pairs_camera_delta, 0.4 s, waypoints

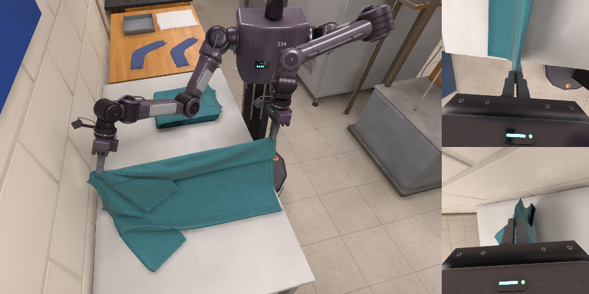R -413 76 905, -26 92 29, -22 -35 91, 3. L 195 -42 1000, -8 81 58, -24 -58 78, 4. Base. Camera 987, -1 -65 -76

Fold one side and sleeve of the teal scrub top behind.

R: position x=-7 y=-5 z=+36 rotation rx=+0.5 ry=+0.8 rz=-1.4 grip=+1 | L: position x=-6 y=-4 z=+37 rotation rx=+0.0 ry=-0.4 rz=+0.3 grip=+1 | base forward=+0 left=+0 turn_left=+0.0
